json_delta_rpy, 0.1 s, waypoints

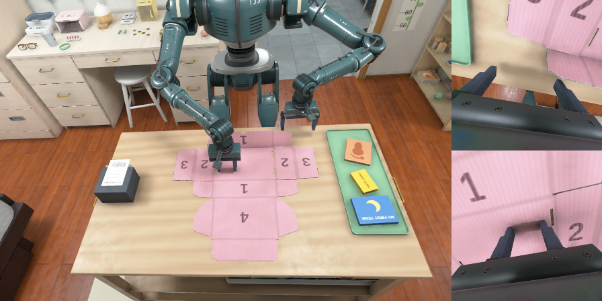R 542 -59 15, 0 0 -100, 1 -100 0, 49. L 378 220 51, 0 1 -100, 1 -100 -1, 110. Base. Camera 1147 34 867, -63 -9 -77, -4 100 -9

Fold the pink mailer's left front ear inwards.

{"right": {"position": {"x": 0.0, "y": 0.0, "z": -13.8}, "rotation": {"roll": -0.2, "pitch": 0.2, "yaw": -0.1}}, "left": {"position": {"x": 10.7, "y": 2.8, "z": -6.6}, "rotation": {"roll": 0.1, "pitch": 0.5, "yaw": 0.0}}, "base": {"forward": 0.0, "left": 0.2, "turn_left": 0.0}}
